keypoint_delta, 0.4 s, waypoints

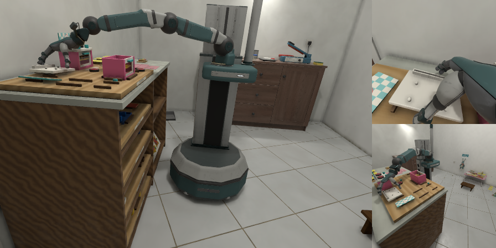R -556 151 929, -14 84 -53, -97 -1 23, 96, tips 15 -19 119, 21 112 120, 4 113 122. Base. Camera 1012, 2 39 92, 100 -6 0

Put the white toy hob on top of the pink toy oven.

R500514502500501499500501499t500499500i500501500m500500500 B500500500
